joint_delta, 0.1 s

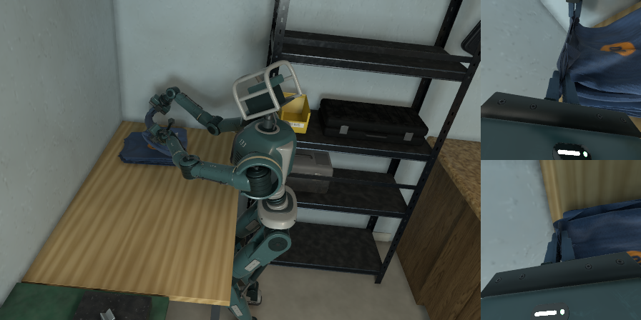R joints 52 34 7 57 28 -74 -116, 656 -542 973, 66 -8 -75, -75 -7 -66, 5. L joints 75 -22 -89 43 22 -20 -2, 593 -316 999, 63 -72 -30, -55 -15 -82, 8. Torso joints 392. Base. Camera 136 1404 2025, -1 -83 -55, -99 -5 9

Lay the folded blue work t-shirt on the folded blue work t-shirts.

R500500500500499501500497 L502501496499508506495526 B500500500
